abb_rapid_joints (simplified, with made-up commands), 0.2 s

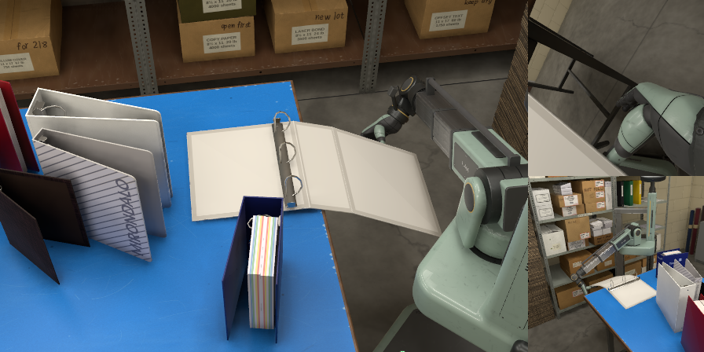R joints 47 64 152 152 41 -95 -15, 509 -265 718, -33 89 -31, 76 6 -65, 96, tips 16 -12 123, 21 105 124, 4 106 126, -13 106 122. Torso joints 642. Camera -166 1087 2357, 40 -52 -75, -80 -60 -1
MoveAbsJ [46.6,63.8,152.1,152.1,41.1,-95.1,-14.9], v10, fine, tool0;
g_MoveTo 96.0;
Set_thumb [15.5,-11.8,123.2];
Set_index [21.5,105.5,124.3];
Set_middle [3.8,106.1,125.5];
Set_ring [-12.6,106.4,121.9];
Set_torso [642.4];

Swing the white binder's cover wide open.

MoveAbsJ [42.9,63.9,155.7,155.7,34.5,-92.2,-13.7], v100, fine, tool0;
Set_thumb [15.4,-13.1,122.3];
Set_index [21.4,105.3,124.6];
Set_middle [3.8,106.0,124.7];
Set_ring [-12.6,106.5,121.9];
